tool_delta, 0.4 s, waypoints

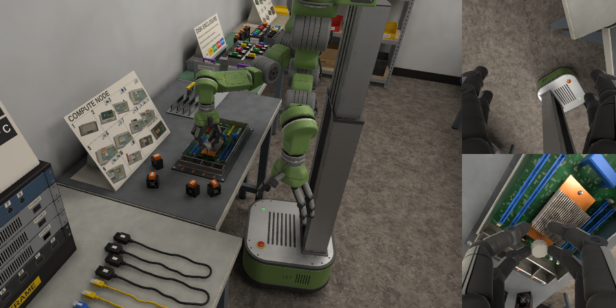R -62 791 1192, 1 100 3, 93 -2 36, 21, tips 18 -18 146, 18 18 146, -18 19 147, -18 -19 147. L 177 684 738, 0 100 0, -73 0 68, 126, tips 18 74 147, 18 -74 147, -18 -74 147, -18 74 147. Base. Camera 863, 2 58 82, 100 -4 0

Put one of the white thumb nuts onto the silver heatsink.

R500500502500500500508t500495500i500505500m500496497r500503497 L500500500 B500500500
